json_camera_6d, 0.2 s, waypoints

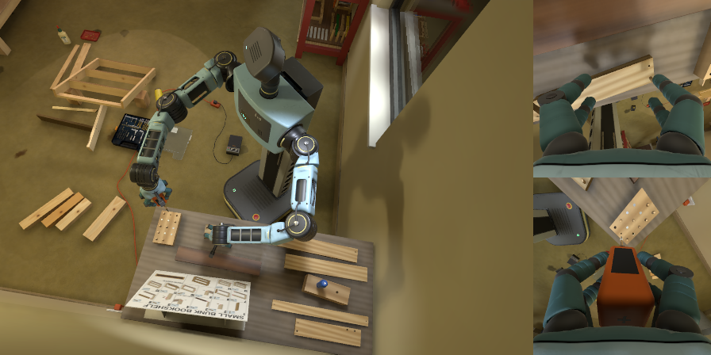R -425 76 1207, -10 40 91, -80 51 -31, 34, tips 19 -23 130, 19 27 131, -19 24 131, -19 -25 131. L -206 258 1341, -18 21 96, -90 -43 -7, 80, tips 19 48 131, 19 -48 131, -19 -48 131, -19 48 131. Base. Camera 1441, 8 -40 -91
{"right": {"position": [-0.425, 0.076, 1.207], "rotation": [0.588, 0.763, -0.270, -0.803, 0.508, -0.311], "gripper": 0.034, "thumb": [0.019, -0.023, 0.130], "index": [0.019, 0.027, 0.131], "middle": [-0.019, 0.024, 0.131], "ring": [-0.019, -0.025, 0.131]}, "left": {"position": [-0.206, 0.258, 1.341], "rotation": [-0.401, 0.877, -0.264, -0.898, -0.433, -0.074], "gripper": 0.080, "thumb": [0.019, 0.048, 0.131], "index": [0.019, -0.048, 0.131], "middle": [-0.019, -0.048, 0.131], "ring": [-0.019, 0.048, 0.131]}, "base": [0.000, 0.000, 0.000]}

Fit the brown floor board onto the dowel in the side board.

{"right": {"position": [-0.424, 0.075, 1.206], "rotation": [0.588, 0.763, -0.270, -0.803, 0.508, -0.312], "gripper": 0.019, "thumb": [0.018, 0.015, 0.110], "index": [0.022, -0.029, 0.079], "middle": [-0.016, -0.030, 0.084], "ring": [-0.016, 0.030, 0.079]}, "left": {"position": [-0.194, 0.273, 1.337], "rotation": [-0.573, 0.768, -0.286, -0.804, -0.595, 0.011], "gripper": 0.080, "thumb": [0.019, 0.048, 0.131], "index": [0.019, -0.048, 0.131], "middle": [-0.019, -0.048, 0.131], "ring": [-0.019, 0.048, 0.131]}, "base": [0.000, 0.000, -0.001]}
